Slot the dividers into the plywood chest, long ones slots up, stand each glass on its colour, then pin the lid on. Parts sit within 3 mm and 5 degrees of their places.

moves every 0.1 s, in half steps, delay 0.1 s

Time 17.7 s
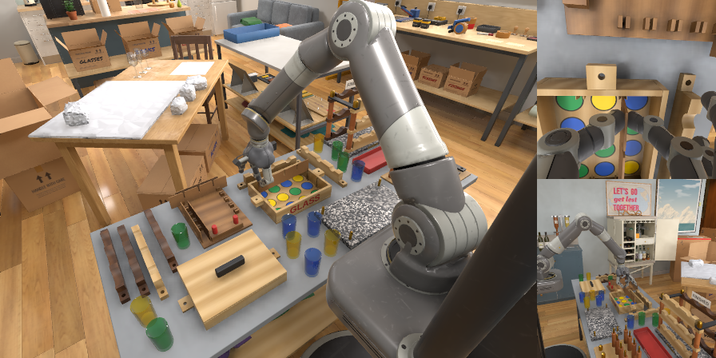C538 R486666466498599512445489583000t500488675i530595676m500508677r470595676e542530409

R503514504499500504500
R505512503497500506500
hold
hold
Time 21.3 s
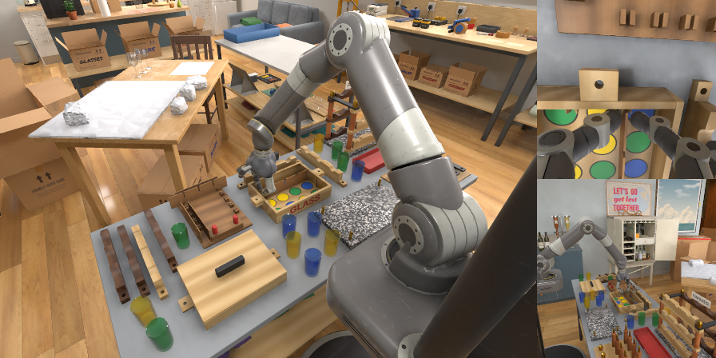C538 R487676466494599510445489583010t500482675i530611668m500515678r470612667e542536414

R492450499i500509493r500508494
R475440497498500502500
R449448495499500504500t500499500r500502498
R418472493497500506500i500501499
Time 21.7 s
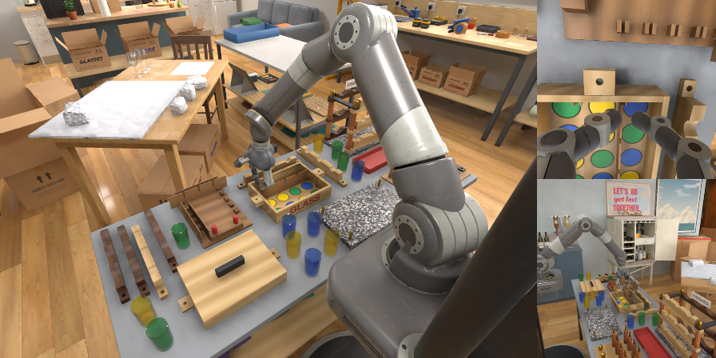C538 R484666466493599509445488583011t500482676i530624658m500516678r470624658e544532411

R396492490495500507500
R388502491495500509500
R384500490495500511500e456544516
R385500490497500510500e454546515
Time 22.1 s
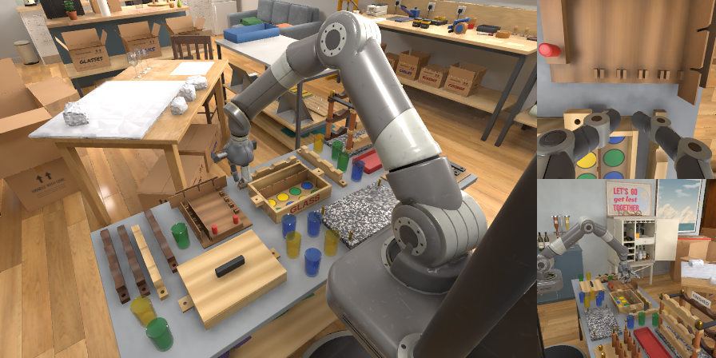C538 R463663464488599506446488583012t500481676i530625657m500516678r470624657e536537412

R385500490497500510500
R385500490497500510500
R385500490497500510500
R385500490495500511500
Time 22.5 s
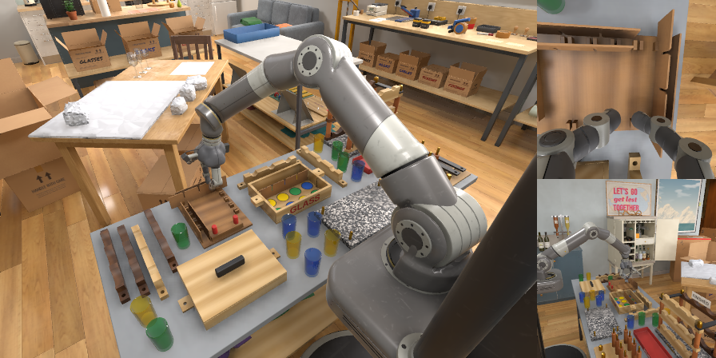C538 R437663462481598503447487584012t500481676i530625657m500516678r470624657e524548414

R386502492495500511500
R392504491497500510500
R410512492499500510500
R443524496499500508500
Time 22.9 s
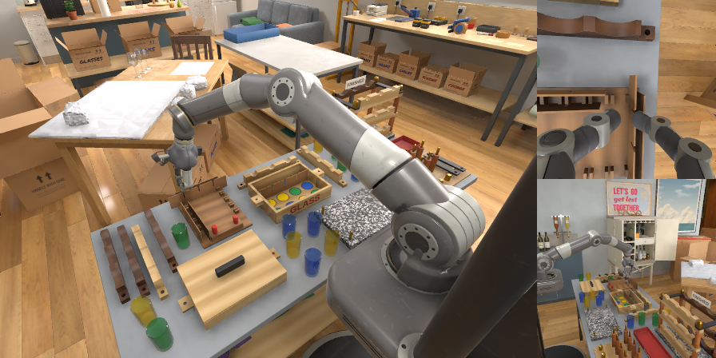C538 R411663459475597500447487584012t500481676i530625657m500516678r470624657e510564412

R474524500
R492512501
hold
hold
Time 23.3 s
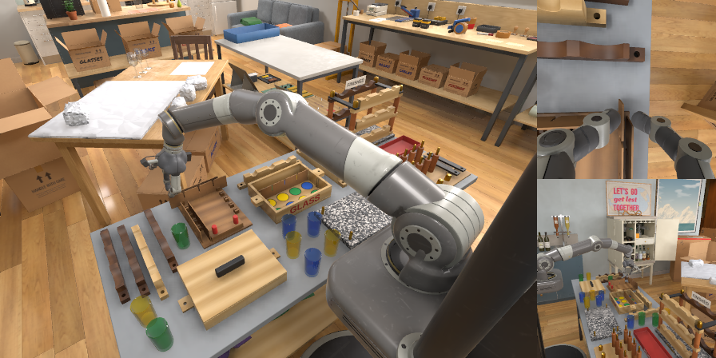C538 R403667458472596499448486584012t500481676i530625657m500516678r470624657e504573411

hold
R500500502
hold
R500498502
hold
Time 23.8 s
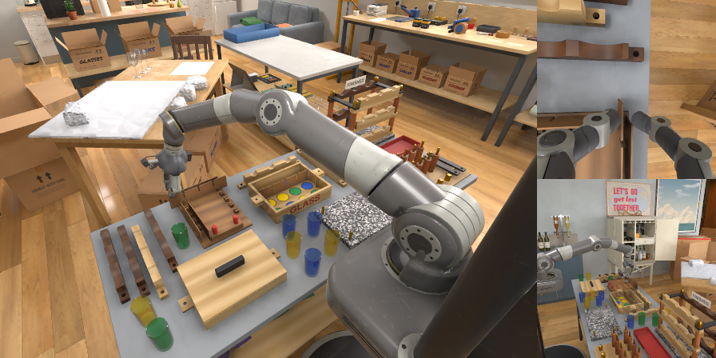C538 R403667459471596499448485584012t500481676i530625657m500516678r470624657e504573411

R500500500
hold
R500502500
R500516500
R500534498
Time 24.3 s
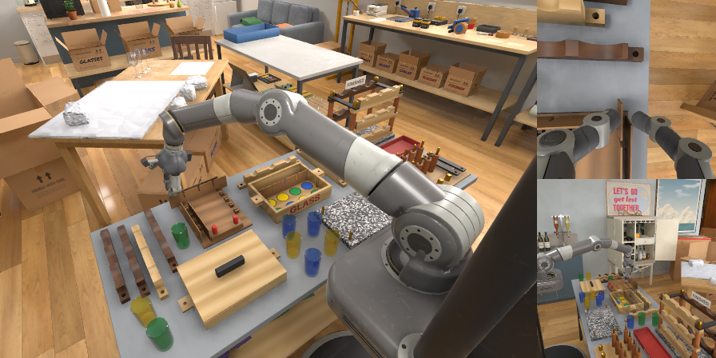C538 R403667459471596499448485584012t500481676i530625657m500516678r470624657e504573411

R500542498
R502538500t500504500m500497500
R502522500500500502500t500506500m500495500
R500510500
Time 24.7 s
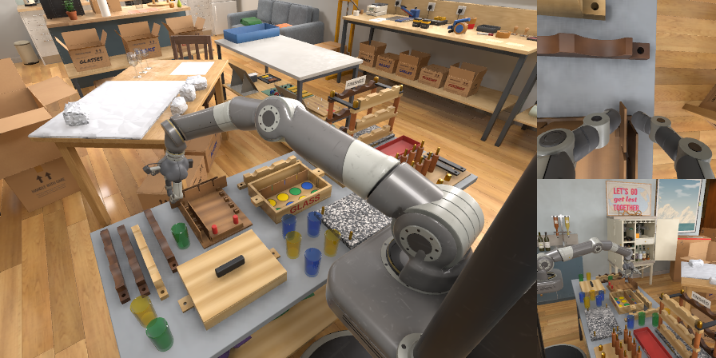C538 R403675458472596499448485584012t500481676i530625657m500516678r470624657e503577412

Rt500506500m500495500
R500500500t500506500m500495500
Rt500502500m500495500
Rt500505497i500498502m500492496r500499502
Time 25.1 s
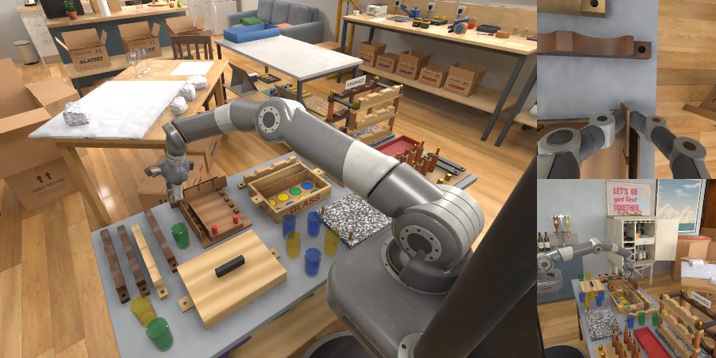C538 R403677458471596499448485584000t500487676i530625657m500511678r470624657e504578412

Rt500511494i500493506m500482491r500495505
Rt500517491m500475486r500493506
Ri500492506r500493506
Rt500517492i500492506r500492506
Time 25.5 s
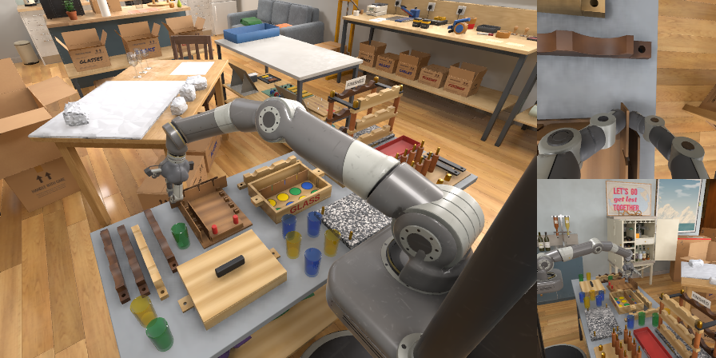C538 R403677458471596499448485584000t500489675i530620661m500509678r470621660e504578412

R500498500i500492506r500492506
R500480500i500492505r500492506
R500458500i500492505r500492505
R502430500i500492505r500492505
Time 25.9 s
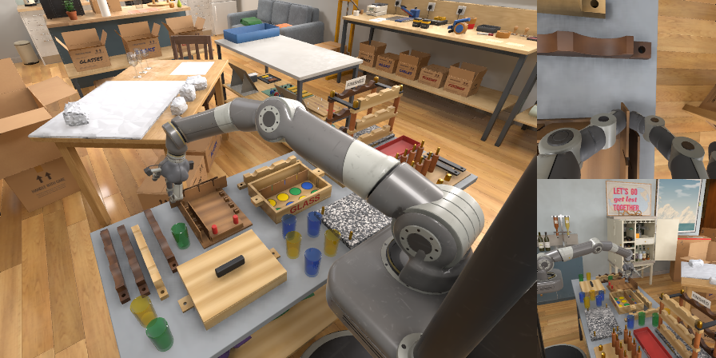C538 R403675458471596499448485584000t500489675i530611668m500509677r470612668e504577412

R506412499i500492505
R528418498i500492505r500494503e529436504
R554442497e550426511
R583468499500500498500e564420513
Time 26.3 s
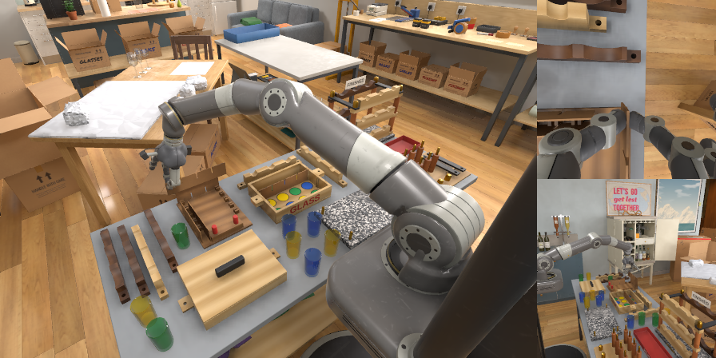C538 R405658458471596499448485584000t500489675i530601674m500509677r470604672e508565411

R604488496497500496500r500496502e577422514
R618498494r500495502
R624500493497498496500
R626500493
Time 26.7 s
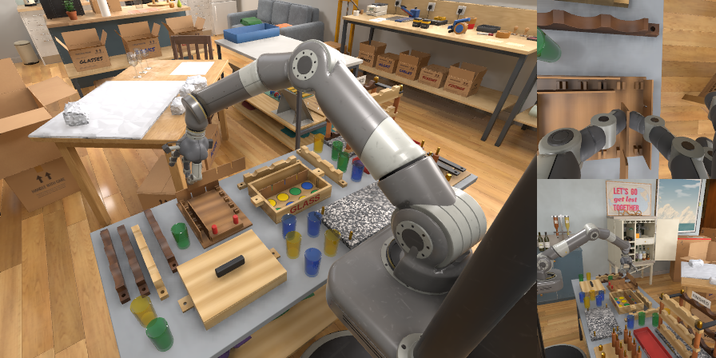C538 R427654458472596499448485584000t500489675i530598675m500509677r470598675e525547414

R626500493497500496500
R626500495497500494500
R626500495
R626500495497500496500
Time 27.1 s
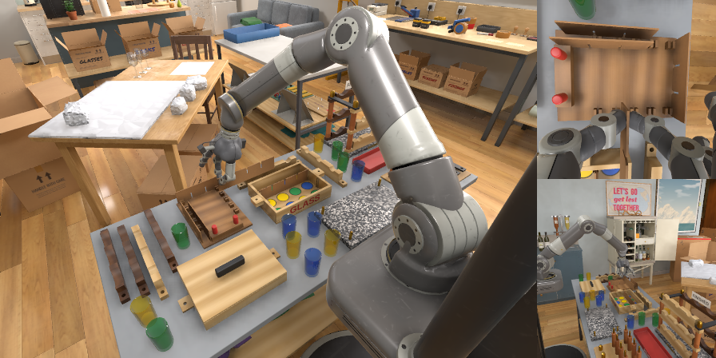C538 R456654456474597499447487584000t500489675i530598675m500509677r470595676e543533412

R626500495497500496500
R621504495497500496500e571474486
R610510495497500496500e563482489
R580522497e540494498
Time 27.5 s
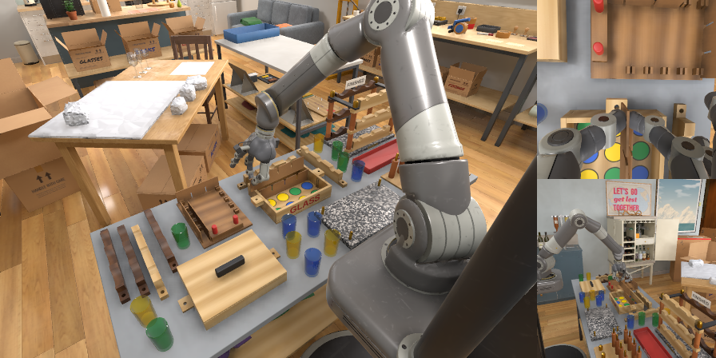C538 R484654455476597498447488584000t500489675i530598675m500509677r470595676e560525408

R544536498e516508512
R516532500499500496500e500512514
Re497506506
hold
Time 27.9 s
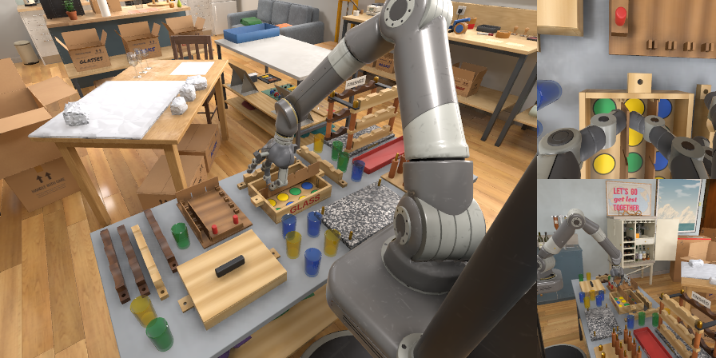C538 R495660454477597497447490584000t500489675i530598675m500509677r470595676e566525409

R500498500
hold
hold
R499504496505500503500
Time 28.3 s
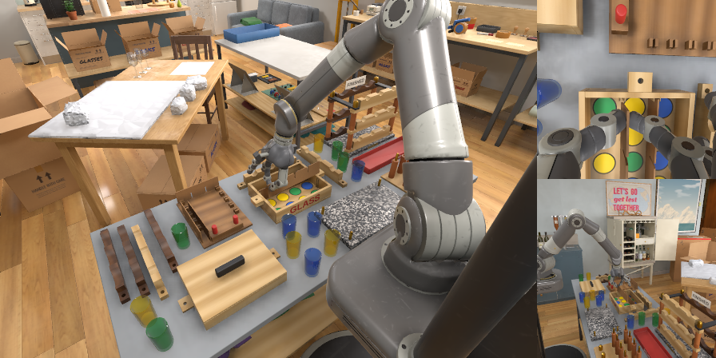C538 R496661454478597498447490584000t500489675i530598675m500509677r470595676e566525409

R499508494509500505500
R499510496506500503500
R500512500
R500516500
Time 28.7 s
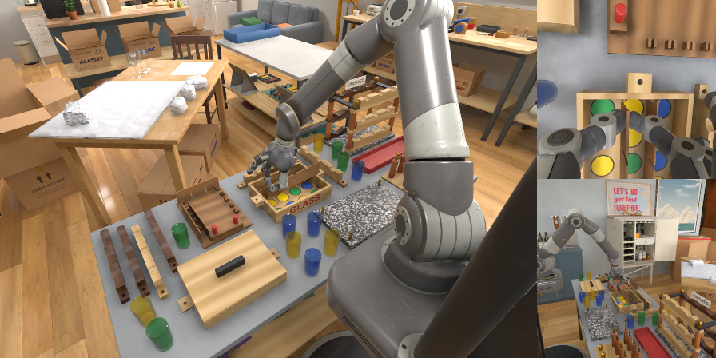C538 R495662454475597502447485584000t500489675i530598675m500509677r470595676e566524409

R500516498
R497512496
R495508497
R498510498
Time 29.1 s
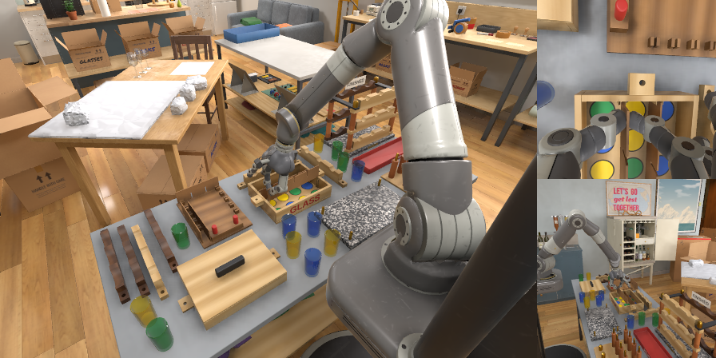C538 R495665453475597501447485584000t500489675i530598675m500509677r470595676e565526410

R500514500
R502516502499500504500
R502514502497500506500
R504508501
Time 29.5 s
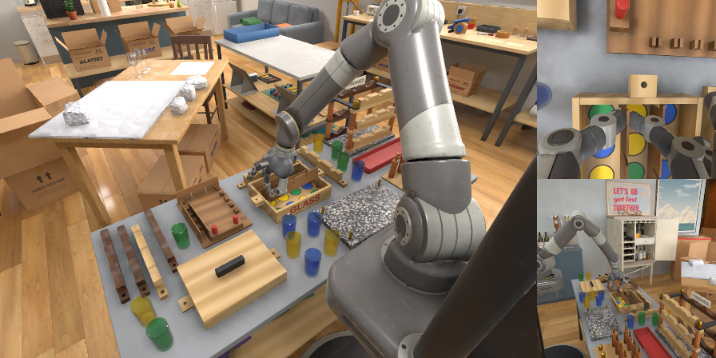C538 R495668453474597501447485584000t500489675i530598675m500509677r470595676e565528412

hold
hold
R500500500
hold
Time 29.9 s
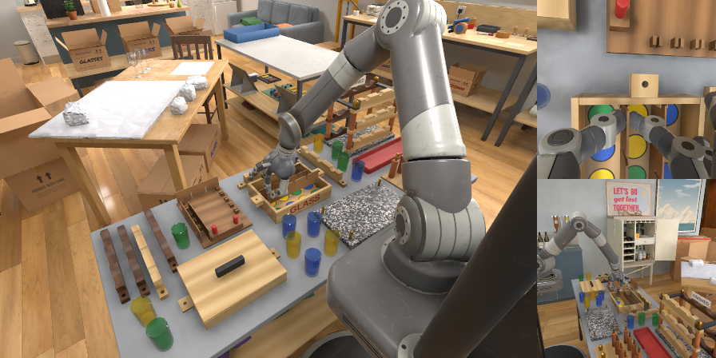C538 R495669453473596500448485584000t500489675i530598675m500509677r470595676e567529413

hold
hold
hold
R500508500498500500500
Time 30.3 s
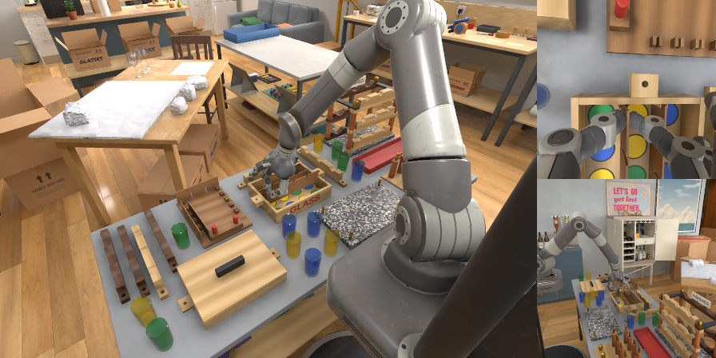C538 R495669454473596500448485584000t500489675i530598675m500509677r470595676e567529413

R500516500498500502500
R502520502498500502500
R502522500
R500522500
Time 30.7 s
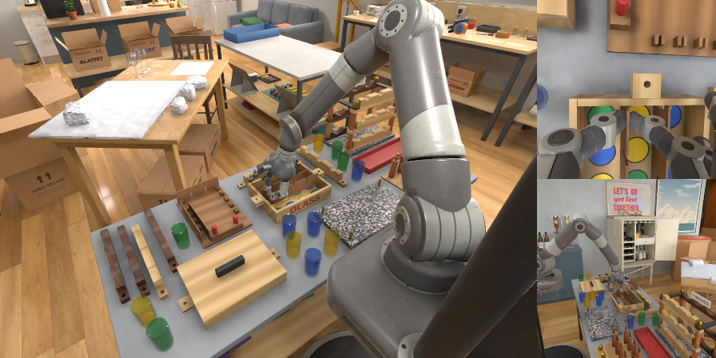C538 R495672454472596499448485584000t500489675i530598675m500509677r470595676e567531416

R498520500
R500514500
R500510500
R500506500
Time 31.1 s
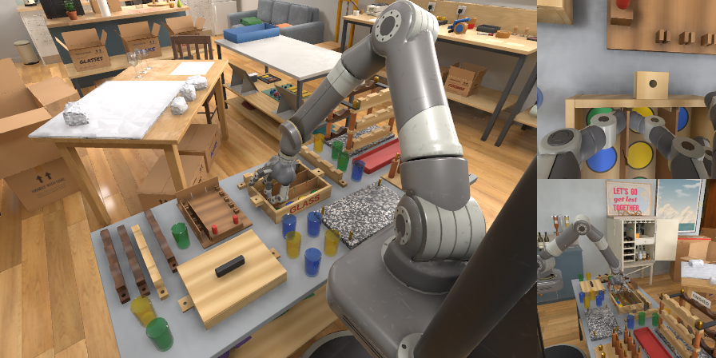C538 R496676454471596499448486584000t500489675i530598675m500509677r470595676e566534418

Rt500512495m500481491r500499500
R500500500t500504498m500493497r500499500
Rt500499500m500501500r500501500
Rt500498500m500502500r500501500
Rt500497500m500503500
Rt500496500m500503500
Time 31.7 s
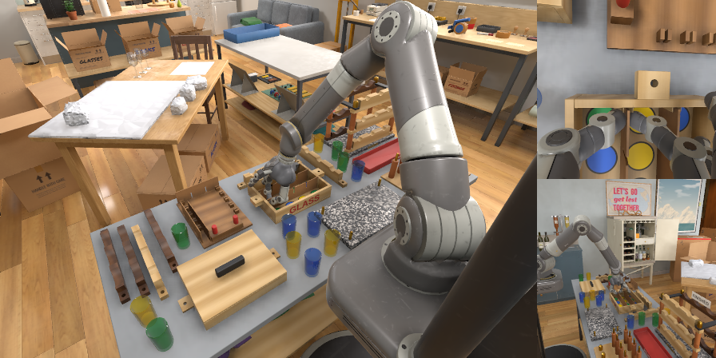C538 R495677454471596499448485584001t500487676i530598675m500512678r470596676e566534418

Rt500494500i500513492m500505500r500514492
R500498500t500496500i500519487m500504500r500519489
Rt500497500i500520487r500523486
Ri500515489r500517488
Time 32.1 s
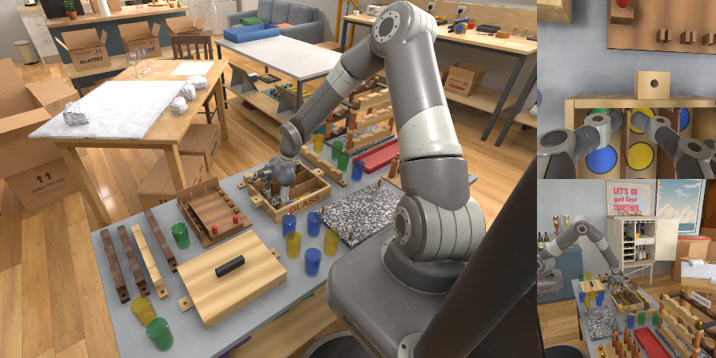C538 R495677454471596499448485584011t500482676i530611667m500516678r470610668e566534418

Ri500509493r500510492
R500500498i500504496r500504496
Ri500505496r500505496
hold
hold
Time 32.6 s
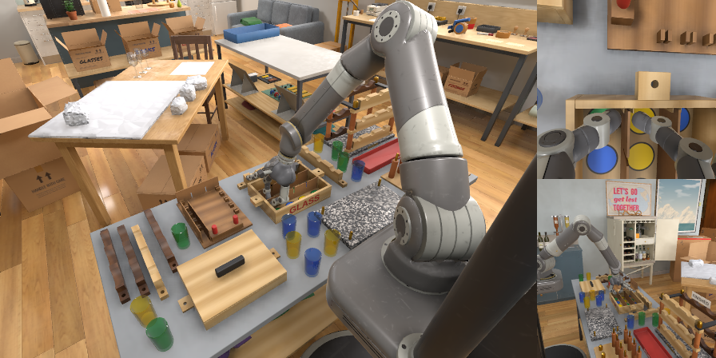C538 R495677453471596499448485584012t500481676i530621660m500517678r470620661e566534418

R500478500i500501499
R498454500
R484438502502500498500
R464438505
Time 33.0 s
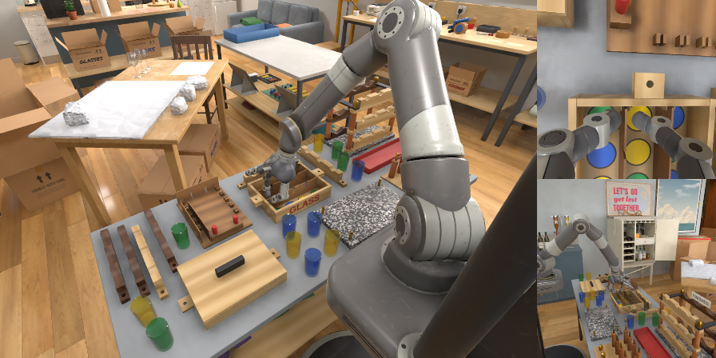C538 R495672454471596499448485584012t500481676i530625657m500517678r470625657e567531415

R431458512503500495500
R404484519505500493500
R386498522507500493500
R382500522507500493500
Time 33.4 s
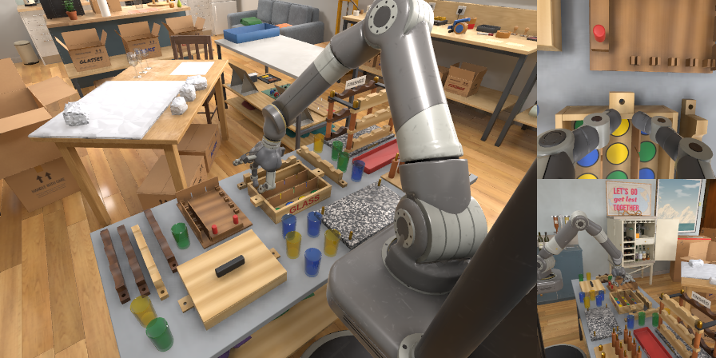C538 R481663456475597502447485584012t500481676i530624657m500517678r470625657e557528412

R384498522507500493500
R384500522509500493500
R384502520509500493500
R384500520509500493500
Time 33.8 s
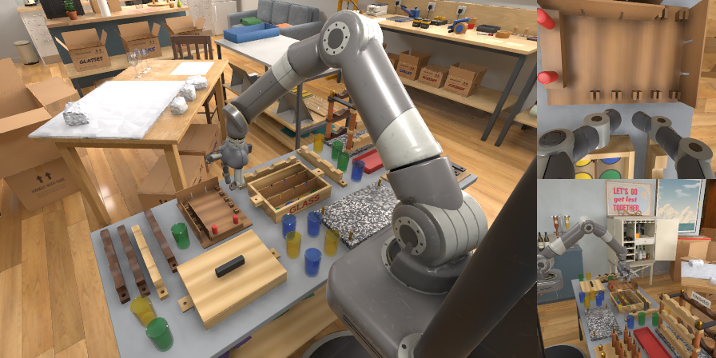C538 R455662461480598506446484583012t500481676i530624657m500517678r470625657e535537412

R386500522509500495500
R388500522509500495500
R402502520509500495500
R414504518507500495500
